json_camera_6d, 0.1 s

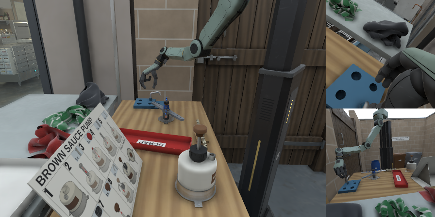R -100 -160 1459, 1 98 22, -100 3 -6, 46, tips 20 24 149, 31 89 150, 8 88 150, -13 48 79. Base. Camera 531, 1 -93 -38
{"arm": {"position": [-0.100, -0.160, 1.459], "rotation": [0.065, 0.221, -0.973, -0.998, 0.025, -0.061], "gripper": 0.046, "thumb": [0.020, 0.024, 0.149], "index": [0.031, 0.089, 0.150], "middle": [0.008, 0.088, 0.150], "ring": [-0.013, 0.048, 0.079]}, "base": [0.000, 0.000, 0.000]}

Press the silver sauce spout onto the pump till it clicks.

{"arm": {"position": [-0.091, -0.158, 1.473], "rotation": [0.063, 0.228, -0.972, -0.998, 0.025, -0.059], "gripper": 0.045, "thumb": [0.020, 0.024, 0.149], "index": [0.031, 0.089, 0.150], "middle": [0.008, 0.089, 0.150], "ring": [-0.013, 0.048, 0.080]}, "base": [0.000, 0.000, 0.000]}
